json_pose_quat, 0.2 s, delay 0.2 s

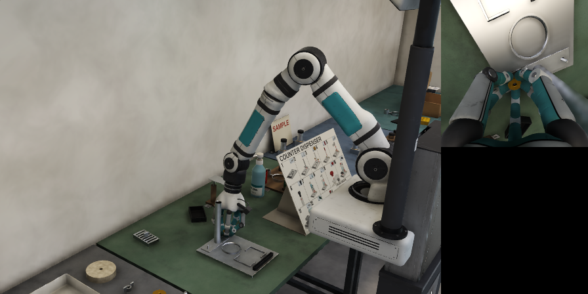R 491 160 30, 0 16 -99, 97 25 4, 18, tips 0 -17 146, 15 -7 147, 12 13 147, -8 15 147, -17 -3 146. Base. Camera -383 1390 943, 55 -75 -37, -80 -60 3
{"arm": {"position": [0.491, 0.160, 0.030], "rotation": [0.049, -0.607, -0.790, -0.066], "gripper": 0.018, "thumb": [0.000, -0.017, 0.146], "index": [0.015, -0.007, 0.147], "middle": [0.012, 0.013, 0.147], "ring": [-0.008, 0.015, 0.147], "little": [-0.017, -0.003, 0.146]}, "base": [0.000, 0.000, 0.000]}

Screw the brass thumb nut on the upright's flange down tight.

{"arm": {"position": [0.490, 0.160, 0.030], "rotation": [0.054, -0.647, -0.758, -0.063], "gripper": 0.004, "thumb": [0.000, -0.001, 0.137], "index": [-0.008, 0.007, 0.130], "middle": [-0.008, -0.007, 0.130], "ring": [0.003, -0.009, 0.130], "little": [0.007, -0.002, 0.131]}}
